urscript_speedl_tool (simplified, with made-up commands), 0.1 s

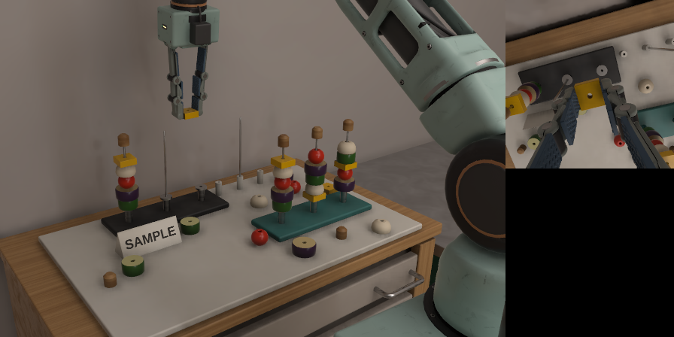R -123 288 1035, -6 99 9, 80 0 59, 29. Base. Camera 517, 0 37 93, 100 0 0

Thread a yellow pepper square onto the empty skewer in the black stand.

speedl(in_tool([0.029, -0.157, -0.076, 0.06, 0.02, -0.08]), a=5)
rq_move(209)
set_base([0.000, 0.000, 0.00])
